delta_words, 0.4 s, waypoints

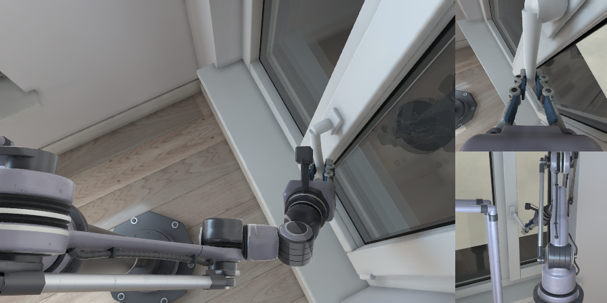R 149 728 192, 32 70 64, 94 -32 -12, 15. Camera 1611, -4 95 30, 100 4 0

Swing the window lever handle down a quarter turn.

R left 16 down 15 away 39 tipaway 17 ccw 1 tipleft 8 close 15
